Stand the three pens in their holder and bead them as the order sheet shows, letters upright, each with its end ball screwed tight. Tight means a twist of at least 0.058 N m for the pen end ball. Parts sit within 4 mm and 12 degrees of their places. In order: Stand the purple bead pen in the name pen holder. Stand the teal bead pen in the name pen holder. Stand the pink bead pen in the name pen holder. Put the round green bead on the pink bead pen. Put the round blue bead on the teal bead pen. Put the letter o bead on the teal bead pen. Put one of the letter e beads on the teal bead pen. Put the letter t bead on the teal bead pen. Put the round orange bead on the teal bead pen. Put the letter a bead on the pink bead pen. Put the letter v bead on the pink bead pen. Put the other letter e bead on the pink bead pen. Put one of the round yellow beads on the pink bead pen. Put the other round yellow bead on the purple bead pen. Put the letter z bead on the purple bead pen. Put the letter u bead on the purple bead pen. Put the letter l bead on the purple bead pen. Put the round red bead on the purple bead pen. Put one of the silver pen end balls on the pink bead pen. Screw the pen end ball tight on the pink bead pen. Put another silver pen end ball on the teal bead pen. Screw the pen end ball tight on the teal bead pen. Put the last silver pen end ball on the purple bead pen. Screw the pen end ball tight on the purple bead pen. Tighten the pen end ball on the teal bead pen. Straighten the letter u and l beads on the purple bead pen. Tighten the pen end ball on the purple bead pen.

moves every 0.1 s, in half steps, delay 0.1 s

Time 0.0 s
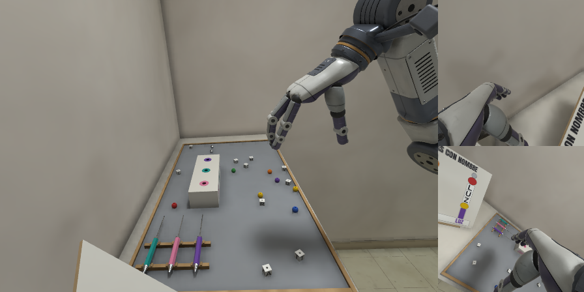C523 R537538339500600500400500501096t515488623i521606624m504606625r487607622l472604602e613552353 L466525236500600500600500499096t515512623i521394624m504394625r487393622l472396602e521526176

hold
R500496500 L500496500
R500486500e500486500 L500486500e500486500
R500474500e501472498 L500472500e500472500
R500460500e501460498 L500460500e500460500
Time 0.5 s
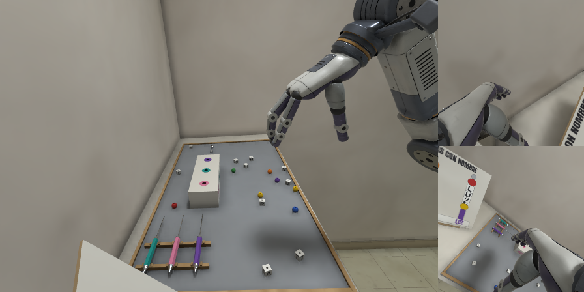C523 R537534340500600500400500501096t515488623i521606624m504606625r487607622l472604602e613548353 L466521236500600500600500499096t515512623i521394624m504394625r487393622l472396602e521523176

R501452498e499454502 L502452501e499454502
R500444500e496448505 L500446500e499448502
R500448500e497450503 L500448500e499450502
R500456500e500456500 L500454500e500454500
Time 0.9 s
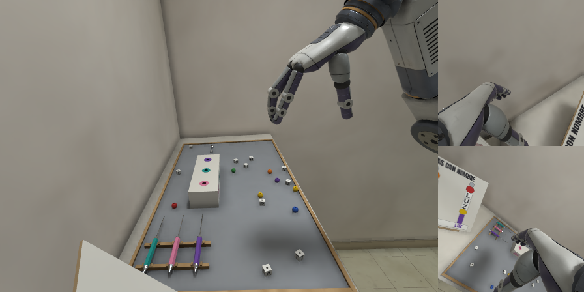C523 R537523339500600500400500501096t515488623i521606624m504606625r487607622l472604602e612537353 L466510236500600500600500499096t515512623i521394624m504394625r487393622l472396602e521513177

R500460500e503460499 L500460500e500458500
R500458500e500456500 L500458500e500458500
R500456500e500456500 L500456500e500458500
R500458500e500458500 L500458500e500458500
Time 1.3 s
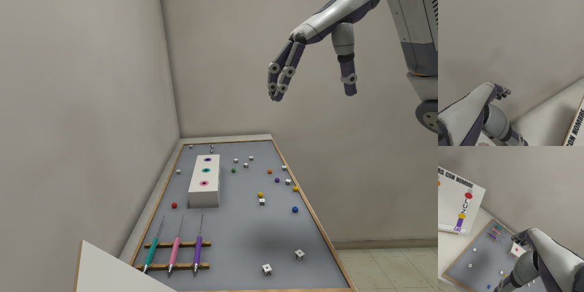C523 R537514339500600500400500501096t515488623i521606624m504606625r487607622l472604602e612528353 L466501236500600500600500499096t515512623i521394624m504394625r487393622l472396602e521503177

R500458500e500458500 L500458500e500458500
R500458500e500458500 L500458500e500458500
R500458500e500458500 L500458500e500458500
R500464500e503464497 L500464500e501462498
